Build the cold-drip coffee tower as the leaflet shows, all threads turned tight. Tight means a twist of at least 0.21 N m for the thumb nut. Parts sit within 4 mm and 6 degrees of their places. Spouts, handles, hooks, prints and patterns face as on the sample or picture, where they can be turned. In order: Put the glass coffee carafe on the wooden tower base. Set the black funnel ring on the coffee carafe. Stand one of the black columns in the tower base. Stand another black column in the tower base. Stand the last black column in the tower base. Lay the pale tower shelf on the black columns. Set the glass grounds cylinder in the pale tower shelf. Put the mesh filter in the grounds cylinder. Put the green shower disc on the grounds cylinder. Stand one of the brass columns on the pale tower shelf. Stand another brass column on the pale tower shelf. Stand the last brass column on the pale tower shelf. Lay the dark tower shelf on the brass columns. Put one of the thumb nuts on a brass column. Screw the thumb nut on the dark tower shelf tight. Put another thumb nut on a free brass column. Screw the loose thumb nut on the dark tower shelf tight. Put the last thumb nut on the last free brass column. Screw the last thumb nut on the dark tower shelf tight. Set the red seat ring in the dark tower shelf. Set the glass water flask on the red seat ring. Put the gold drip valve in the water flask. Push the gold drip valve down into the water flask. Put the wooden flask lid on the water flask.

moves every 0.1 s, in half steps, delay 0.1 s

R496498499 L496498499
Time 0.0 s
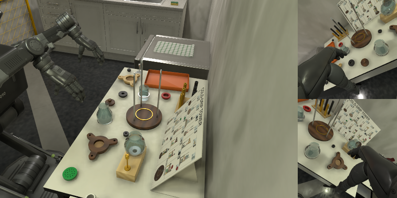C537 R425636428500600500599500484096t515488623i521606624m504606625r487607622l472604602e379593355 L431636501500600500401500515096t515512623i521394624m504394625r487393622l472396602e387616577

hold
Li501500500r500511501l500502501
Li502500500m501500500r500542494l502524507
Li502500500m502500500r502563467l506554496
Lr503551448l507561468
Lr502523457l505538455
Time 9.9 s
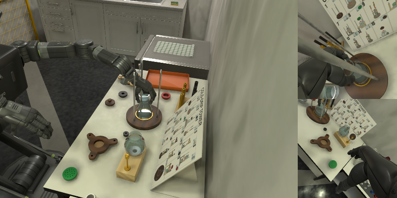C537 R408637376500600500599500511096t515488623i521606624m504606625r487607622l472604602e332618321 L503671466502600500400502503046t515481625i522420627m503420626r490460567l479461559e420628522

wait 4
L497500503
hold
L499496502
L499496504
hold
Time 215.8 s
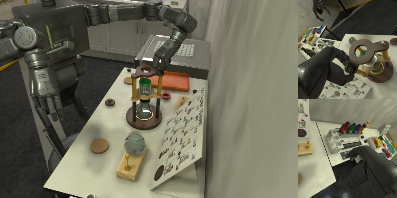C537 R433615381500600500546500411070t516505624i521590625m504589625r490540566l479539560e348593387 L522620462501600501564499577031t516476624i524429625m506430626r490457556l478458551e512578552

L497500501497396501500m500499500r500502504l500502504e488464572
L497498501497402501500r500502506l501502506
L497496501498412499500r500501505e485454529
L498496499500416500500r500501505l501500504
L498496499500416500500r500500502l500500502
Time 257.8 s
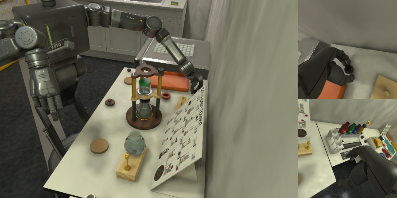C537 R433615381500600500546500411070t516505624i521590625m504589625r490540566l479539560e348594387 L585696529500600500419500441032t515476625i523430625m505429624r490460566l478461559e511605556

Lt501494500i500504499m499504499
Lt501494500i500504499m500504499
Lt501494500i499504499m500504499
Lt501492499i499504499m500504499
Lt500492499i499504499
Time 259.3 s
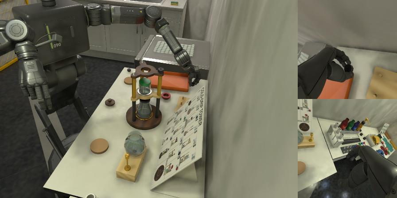C537 R418615394500600500546499411070t516505624i521590625m504589625r490540566l479539560e337593389 L574675523501600500415501448021t515470626i522434624m504434623r490460566l478461559e511592568

L453416466501518503500
L452418467501516503500
L455416471499514502500
L457418473500512500500
L463428478500510500500
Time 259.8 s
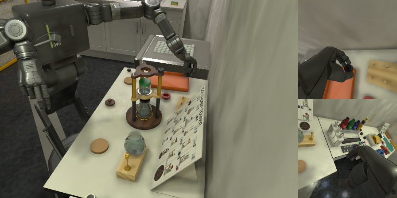C537 R418615394500600500546500411070t516505624i521590625m504589625r490540566l479539560e336592389 L563653514500600500408501460021t515470626i522434624m504434623r490460566l478461559e509584575

L472450483500508500500e495480507
L483468489499506502500
hold
R499496502
L499500502
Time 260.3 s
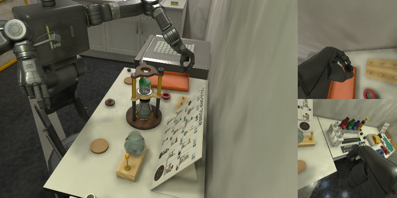C537 R418615394500600500546500411070t516505624i521590625m504589625r490540566l479539560e337593389 L559646512500600500407500464021t515470626i522434624m504434623r490460566l478461559e508581576

hold
hold
hold
B500498502
B502491507
B504482515
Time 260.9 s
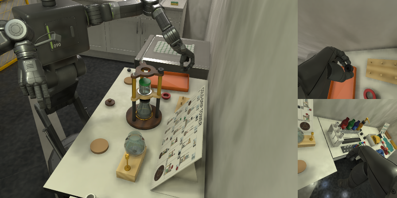C537 R418615394500600500546500411070t516505624i521590625m504589625r490540566l479539560e337593387 L559646513500600500407500463021t515470626i522434624m504434623r490460566l478461559e507581576

B507472524
B509463531
B511456537
B513449543
B514445547
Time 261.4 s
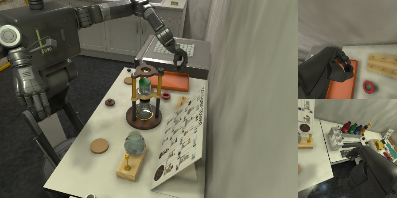C537 R422615379500600500557500418070t516505624i521590625m504589625r490540566l479539560e342593362 L547646514500600500412500452021t515470626i522434624m504434623r490460566l478461559e488581570

B515442550
B516440552
B517438554
B517438553
B515442549
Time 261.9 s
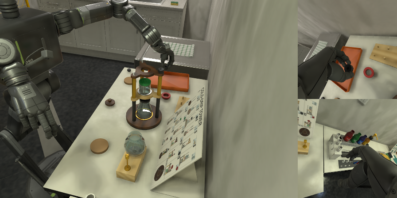C537 R433615357500600500572500431070t516505624i521590625m504589625r490540566l479539560e359593325 L528646514500600500424500436021t515470626i522434624m504434623r490460566l478461559e459581558

B514446547
B513451542
B511457537
B509464531
B507473524
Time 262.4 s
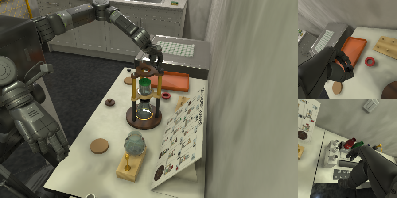C537 R445615341500600500582500443070t516505624i521590625m504589625r490540566l479539560e376593298 L515646511500600500434500425021t515470626i522434624m504434623r490460566l478461559e440581544

B504482515
B502492507
hold
hold
hold
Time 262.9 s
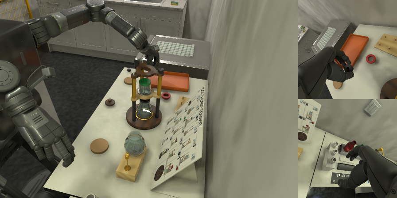C537 R448615339500600500584500445070t516505624i521590625m504589625r490540566l479539560e380593294 L513646511500600500437500423021t515470626i522434624m504434623r490460566l478461559e436581541

hold
hold
hold
hold
hold
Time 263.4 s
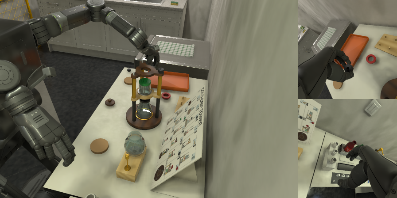C537 R448615338500600500584500445070t516505624i521590625m504589625r490540566l479539560e380593294 L513646510500600500437500423021t515470626i522434624m504434623r490460566l478461559e437581541

L495482496500502500500
L492464488500504500500
L487438478500506500500
L481418470500508500500
L477408464500510500500
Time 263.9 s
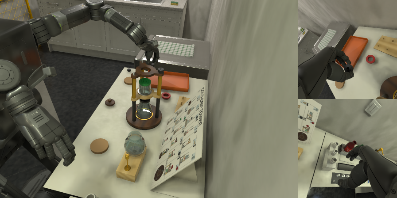C537 R448615339500600500584500445070t516505624i521590625m504589625r490540566l479539560e380593294 L510635507500600500433500425021t515470626i522434624m504434623r490460566l478461559e435578541

L475408459500514500500e494470498
L470418453500516500500e495466496
L466432449500518500500
L463454439500518500500
L464470429500518500500
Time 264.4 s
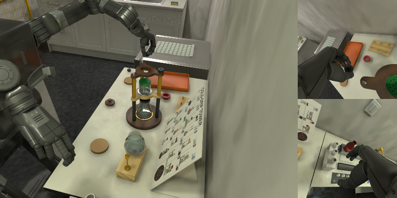C537 R448615339500600500584500445070t516505624i521590625m504589625r490540566l479539560e380593294 L503616494500600500423500436021t515470626i522434624m504434623r490460566l478461559e434571540

L472488438500514500500
L482498457500510500500
L489502479499506502500
hold
hold
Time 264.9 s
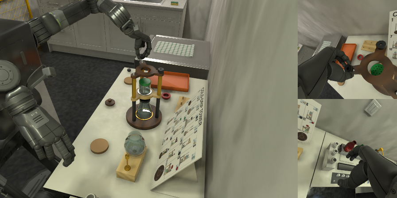C537 R448615338500600500584500445070t516505624i521590625m504589625r490540566l479539560e380593294 L499615484500600500418500442021t515470626i522434624m504434623r490460566l478461559e437570538

hold
hold
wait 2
L500498500497500503500
L502498501495500507500
L502498501495500507500
